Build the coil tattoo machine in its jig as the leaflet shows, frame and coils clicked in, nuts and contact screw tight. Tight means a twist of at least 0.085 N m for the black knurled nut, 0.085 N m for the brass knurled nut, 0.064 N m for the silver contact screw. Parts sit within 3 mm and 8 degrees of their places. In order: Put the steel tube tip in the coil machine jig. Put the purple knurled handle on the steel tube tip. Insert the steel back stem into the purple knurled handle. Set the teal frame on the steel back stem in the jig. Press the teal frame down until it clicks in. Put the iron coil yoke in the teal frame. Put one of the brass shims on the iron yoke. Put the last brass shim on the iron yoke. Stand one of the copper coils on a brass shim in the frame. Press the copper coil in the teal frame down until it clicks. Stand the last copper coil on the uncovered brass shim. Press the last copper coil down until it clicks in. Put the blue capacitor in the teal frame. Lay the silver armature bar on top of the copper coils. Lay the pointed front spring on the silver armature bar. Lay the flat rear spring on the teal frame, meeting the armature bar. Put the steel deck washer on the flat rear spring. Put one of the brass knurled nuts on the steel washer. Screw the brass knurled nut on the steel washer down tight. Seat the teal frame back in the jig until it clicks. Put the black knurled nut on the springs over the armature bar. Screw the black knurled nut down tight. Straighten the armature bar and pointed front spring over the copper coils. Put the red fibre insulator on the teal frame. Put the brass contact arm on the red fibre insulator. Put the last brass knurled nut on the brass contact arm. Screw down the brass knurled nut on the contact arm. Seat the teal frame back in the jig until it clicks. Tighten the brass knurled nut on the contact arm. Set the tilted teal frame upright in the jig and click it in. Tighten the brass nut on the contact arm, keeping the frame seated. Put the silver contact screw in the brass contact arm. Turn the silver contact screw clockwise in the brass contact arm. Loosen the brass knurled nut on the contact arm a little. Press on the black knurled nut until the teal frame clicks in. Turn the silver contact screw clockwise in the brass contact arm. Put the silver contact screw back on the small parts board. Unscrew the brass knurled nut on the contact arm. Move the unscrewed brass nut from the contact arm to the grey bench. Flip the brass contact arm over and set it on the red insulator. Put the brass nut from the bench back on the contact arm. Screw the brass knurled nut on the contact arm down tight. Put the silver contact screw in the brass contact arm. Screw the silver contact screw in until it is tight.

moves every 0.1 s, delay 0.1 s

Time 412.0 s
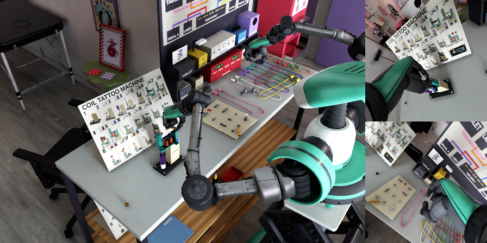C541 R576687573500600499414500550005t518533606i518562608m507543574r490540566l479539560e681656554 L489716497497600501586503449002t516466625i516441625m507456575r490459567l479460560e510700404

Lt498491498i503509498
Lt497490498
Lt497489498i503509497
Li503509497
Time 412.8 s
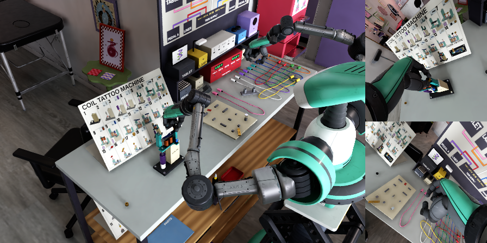C541 R577687573499600499414500550005t518533606i518562608m507543574r490540566l479539560e681656554 L490716497497600501586503449000t508463625i523445626m507456575r490459567l479460560e510700404

Lt495500500i505497500
Lt495502500i504496500
Lt501504500i500494500
Lt507506500i493493500
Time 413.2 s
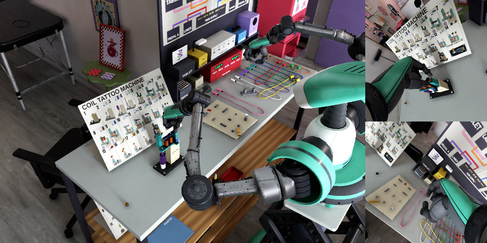C541 R576687573500600499414500550005t518533606i518562608m507543574r490540566l479539560e681656554 L489716497497600501586503449000t502463625i528443626m507456575r490459567l479460560e510700404

Lt512506500i489494500
Lt511504500i490497500
Lt507499499i495503499
Lt503492498i499508498
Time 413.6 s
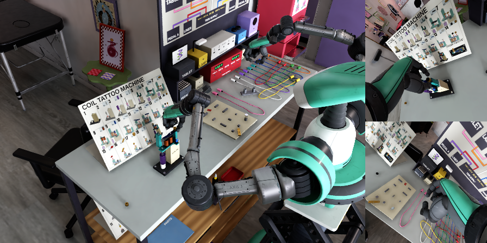C541 R576687573500600499414500550005t518533606i518562608m507543574r490540566l479539560e681656554 L489716497497600501586503449008t513469625i517436626m507456575r490459567l479460560e510700404

Lt501489498i501511498
Lt498490498i501509498
hold
Lt498491498i502508498
